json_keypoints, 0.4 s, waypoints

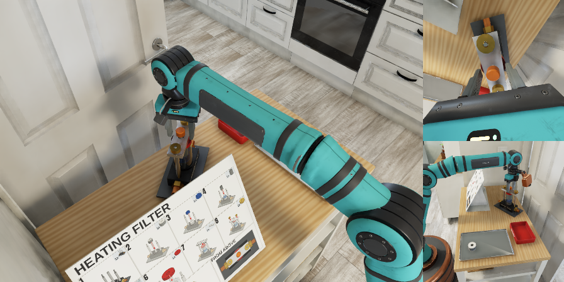R 779 290 182, 0 0 -100, 61 79 0, 52. Camera 154 507 893, 59 -30 -75, -45 -89 0
{"arm": {"points": [779.4, 290.8, 302.1, 757.4, 261.8, 182.2, 801.0, 318.9, 182.0]}}

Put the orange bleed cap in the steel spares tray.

{"arm": {"points": [777.5, 292.0, 316.1, 758.5, 266.9, 196.2, 796.0, 316.0, 195.9]}}
